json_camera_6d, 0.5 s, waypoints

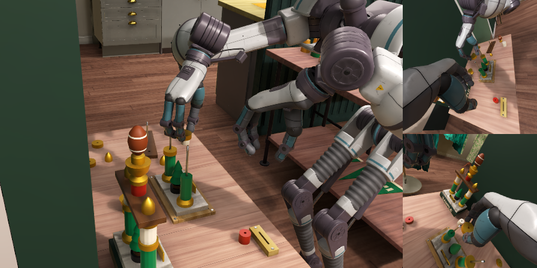R -46 -10 1000, -7 89 45, -59 33 -74, 30, tips 21 28 154, 34 78 155, 9 78 155. L 134 30 822, -6 88 47, 86 29 -42, 39, tips 21 -28 153, 34 -88 155, 9 -88 155. Base. Camera 698, 6 -88 -47
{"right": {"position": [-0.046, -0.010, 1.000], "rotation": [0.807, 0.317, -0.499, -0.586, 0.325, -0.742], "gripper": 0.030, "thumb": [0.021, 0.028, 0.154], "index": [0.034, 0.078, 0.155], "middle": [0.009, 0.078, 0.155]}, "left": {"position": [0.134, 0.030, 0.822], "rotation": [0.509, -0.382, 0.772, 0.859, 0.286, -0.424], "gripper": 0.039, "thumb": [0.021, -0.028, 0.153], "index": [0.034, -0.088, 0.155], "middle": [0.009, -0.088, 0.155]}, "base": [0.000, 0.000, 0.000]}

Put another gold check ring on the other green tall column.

{"right": {"position": [-0.036, 0.008, 0.989], "rotation": [0.807, 0.316, -0.499, -0.587, 0.326, -0.741], "gripper": 0.015, "thumb": [0.023, 0.044, 0.150], "index": [0.033, 0.070, 0.153], "middle": [0.009, 0.070, 0.152]}, "left": {"position": [0.135, 0.030, 0.822], "rotation": [0.509, -0.382, 0.772, 0.859, 0.286, -0.424], "gripper": 0.039, "thumb": [0.021, -0.028, 0.153], "index": [0.034, -0.088, 0.155], "middle": [0.009, -0.088, 0.155]}, "base": [0.000, 0.000, 0.000]}
